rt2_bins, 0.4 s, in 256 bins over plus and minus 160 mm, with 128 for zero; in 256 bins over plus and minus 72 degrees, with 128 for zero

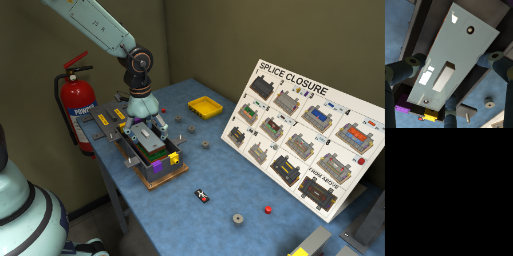R 362 -5 91, 0 0 -100, 100 -3 0, 75, tips 0 -41 147, 40 24 147, -41 27 146. Base. Camera 121 -600 581, 46 66 -60, 81 -59 -2

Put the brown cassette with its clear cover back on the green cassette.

0 128 128 120 128 128 128 148 128 128 128 128 128 128 128 128 128 128 128 128
